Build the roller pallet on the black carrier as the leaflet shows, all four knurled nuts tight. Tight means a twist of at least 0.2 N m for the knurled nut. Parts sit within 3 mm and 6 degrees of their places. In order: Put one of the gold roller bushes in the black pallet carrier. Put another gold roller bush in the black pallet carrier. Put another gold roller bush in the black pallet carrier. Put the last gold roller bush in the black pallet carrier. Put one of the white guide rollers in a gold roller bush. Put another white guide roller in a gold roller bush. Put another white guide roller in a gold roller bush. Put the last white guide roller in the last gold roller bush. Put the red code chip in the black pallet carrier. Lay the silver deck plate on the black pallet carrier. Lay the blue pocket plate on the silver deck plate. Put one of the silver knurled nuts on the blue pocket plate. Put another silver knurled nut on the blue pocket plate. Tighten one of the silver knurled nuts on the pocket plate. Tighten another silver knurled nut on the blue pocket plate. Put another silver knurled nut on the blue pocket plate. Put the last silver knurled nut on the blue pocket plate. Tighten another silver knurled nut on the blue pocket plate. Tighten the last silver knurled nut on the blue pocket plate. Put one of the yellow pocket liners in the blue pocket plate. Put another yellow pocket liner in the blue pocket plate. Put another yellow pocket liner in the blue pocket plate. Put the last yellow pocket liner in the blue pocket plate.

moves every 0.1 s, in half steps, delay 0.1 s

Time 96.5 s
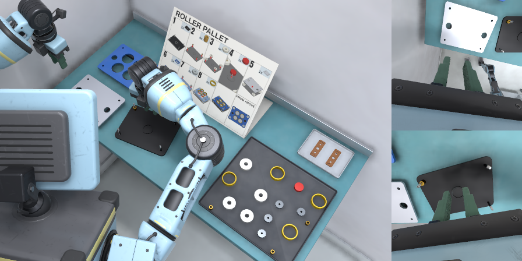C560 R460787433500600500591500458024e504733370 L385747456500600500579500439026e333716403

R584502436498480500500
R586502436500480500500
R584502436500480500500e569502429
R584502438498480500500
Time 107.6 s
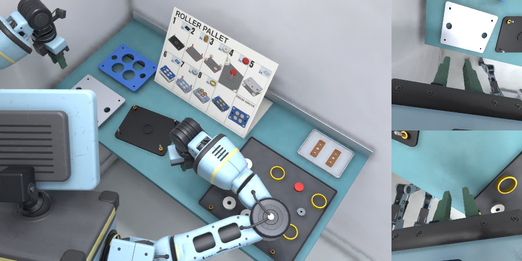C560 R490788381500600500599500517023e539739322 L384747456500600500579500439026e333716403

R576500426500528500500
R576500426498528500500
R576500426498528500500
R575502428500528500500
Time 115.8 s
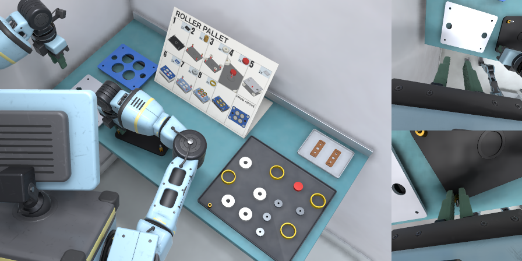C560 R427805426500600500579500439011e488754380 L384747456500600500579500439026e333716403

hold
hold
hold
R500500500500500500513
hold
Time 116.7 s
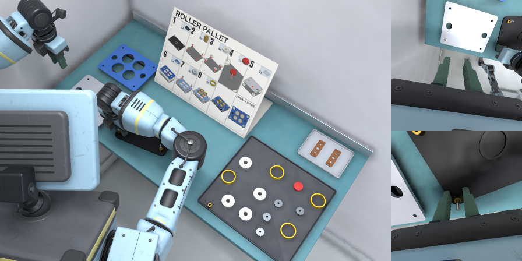C560 R427805426500600500579500439023e488754380 L384747456500600500579500439026e333716403

R503444496
R507424491
R526426477
R551450457e554472476
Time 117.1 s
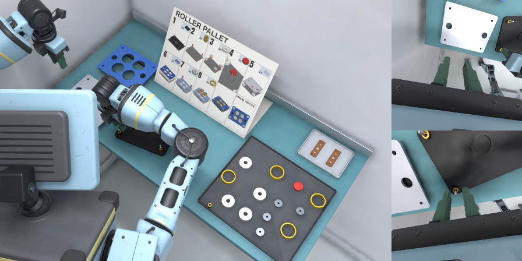C560 R428793425500600500579500439023e489749380 L384747456500600500579500439026e333716403

R570476440e579486461
R577490432e586498452
R577500431498502500500e583508448
R579500433e579508441
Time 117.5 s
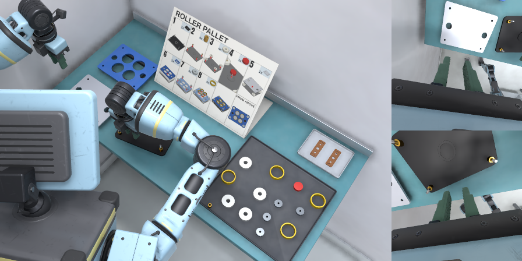C560 R443787412500600501579501439023e504746372 L385747456500600500579500439026e333717403

R579502431e576506434
R579502431e573504428
R577502432e570502421
R577504432
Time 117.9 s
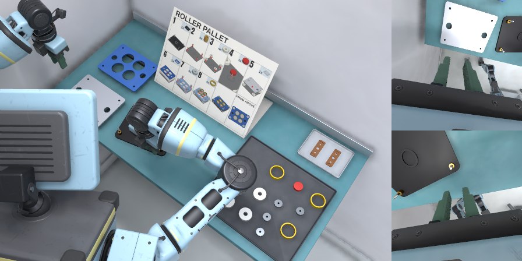C560 R459787397500600501578500438023e520747358 L384747456500600500579500439026e333716403

R577502431
R577502431
R577500432
R577500432
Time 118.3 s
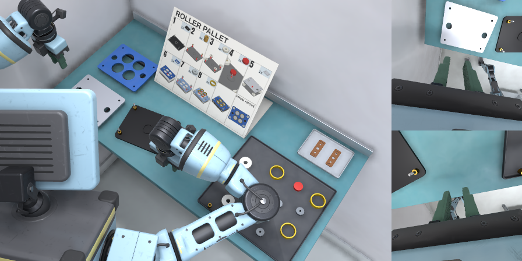C560 R476788382500600501578500438023e534748338 L384747456500600500579500439026e333716403

R577500432500502500500
R576502434
R576502434
R576502434
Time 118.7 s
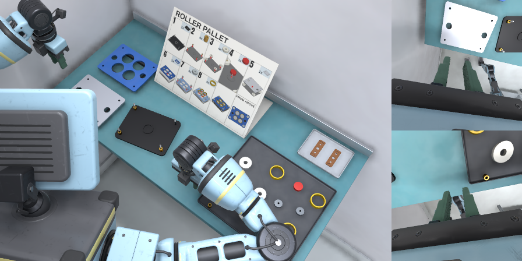C560 R495788365500600501578500437023e542747306 L384747456500600500579500439026e333716403

R567518441
R551546455
R532556472498502502500
R514550488e498504473
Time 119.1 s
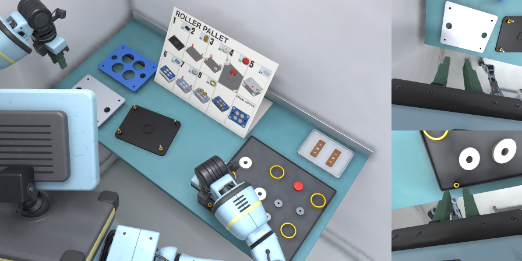C560 R505794355500600500578500437023e541746289 L384747456500600500579500439026e333716403

R502534498500500500500e499506494
R500514502e500504500
Re500500502
R500500500
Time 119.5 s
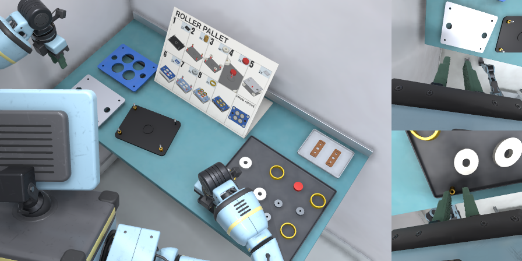C560 R507800355500600500578500437023e540747286 L384747456500600500579500439026e333716403

hold
R497504506
R492508513
R492514515
R497518510
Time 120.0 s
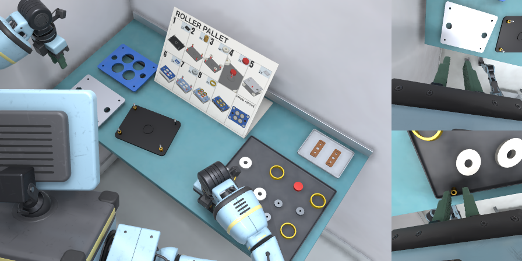C560 R506801356500600500578500437023e541747288 L384747456500600500579500439026e333716403

R499520504
R500518500
R500512500
hold
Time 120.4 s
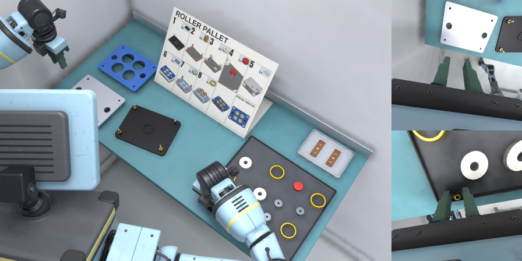C560 R505805357500600500578500437023e541748289 L384747456500600500579500439026e333716403

hold
hold
R500500500500500500477
hold
hold
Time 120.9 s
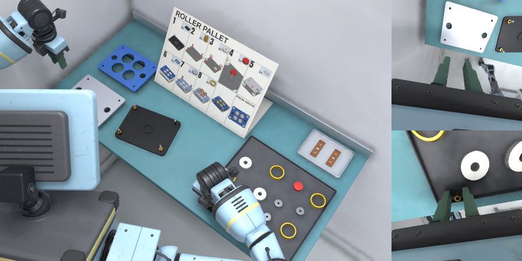C560 R505805357500600500578500437017e541748289 L384747456500600500579500439026e333716403

hold
R500490498
R500470498
R499444506
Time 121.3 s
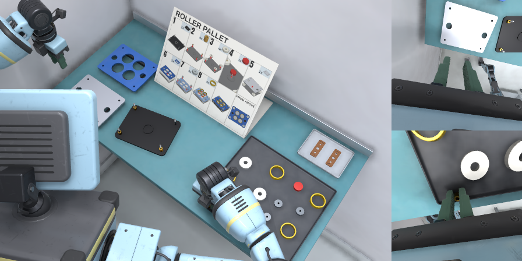C560 R505804357500600500578500437011e541747289 L384747456500600500579500439026e333716403

R493424517
R484430538
R474452567e506502596
R467476588e499500615
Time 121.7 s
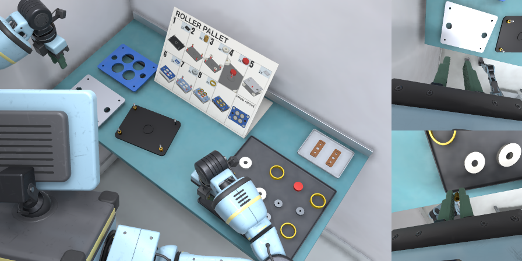C560 R504791361500600500578501437011e542747295 L384747456500600500579500439026e333716403

R464490596500500498500
R462498595
R462500595
R462500595
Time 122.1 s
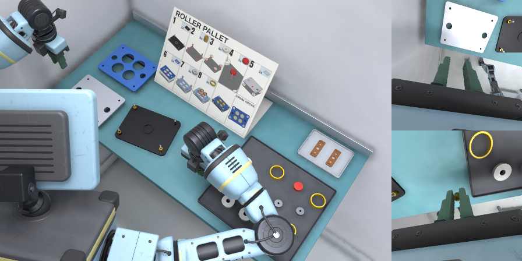C560 R496787381500600500578500437011e540748320 L384747456500600500579500439026e333716403

R462500595
R462500595e459496589
R461500597e453494584
R461498597e448494581
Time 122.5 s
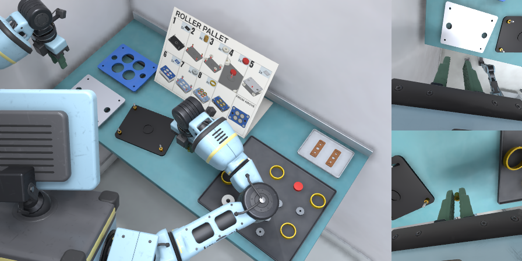C560 R488788402500600499578500437011e532748341 L384747456500600500579500439026e333716403

R461498597
R464502594
R466506590
R473512573
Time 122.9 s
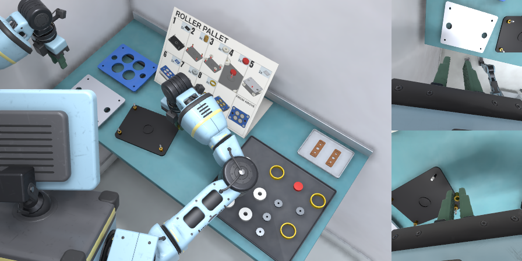C560 R480788422500600499578499437011e519747359 L384747456500600500579500439026e333716403

R483520548
R492520525
R499512510
hold
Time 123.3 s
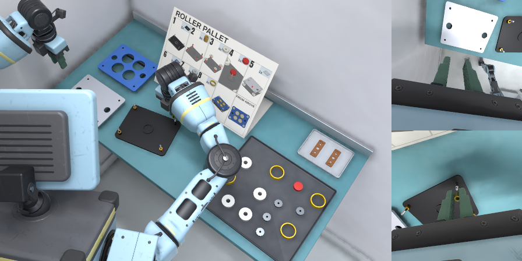C560 R476792434500600500578500437011e511748367 L384747456500600500579500439026e333716403

R500500500
hold
R502504500
R504512499
R504524499
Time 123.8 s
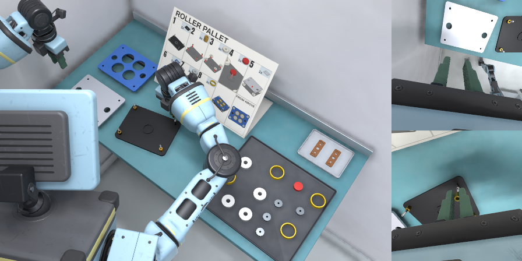C560 R476792434500600500578500437011e511749367 L384747456500600500579500439026e333716403

R502534500
R500542500498500500500e500512500
R500544500
R500538500
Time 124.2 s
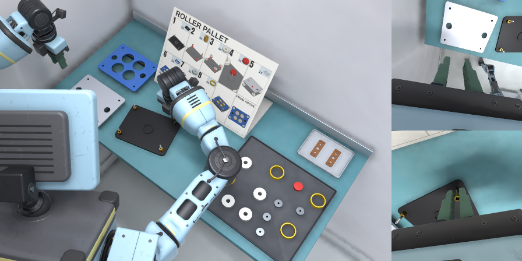C560 R476800434500600499578499437011e511752367 L384747456500600500579500439026e333716403

R500532500
R500520500
R500508500
hold
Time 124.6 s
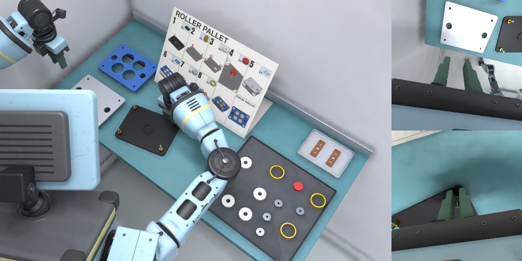C560 R476805434500600499578499437011e511754366 L384747456500600500579500439026e333716403

hold
R500504500500500500540
R500504500500500500540
R500502500500500500540
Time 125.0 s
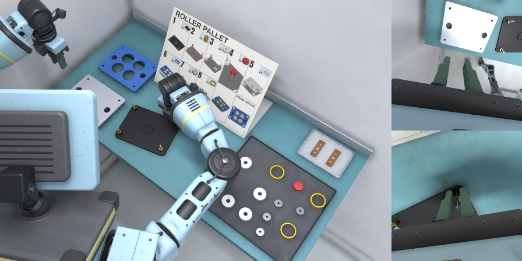C560 R476806434501600499578499437021e511754366 L384747456500600500579500439026e333716403

hold
hold
hold
R500498500
R500480500
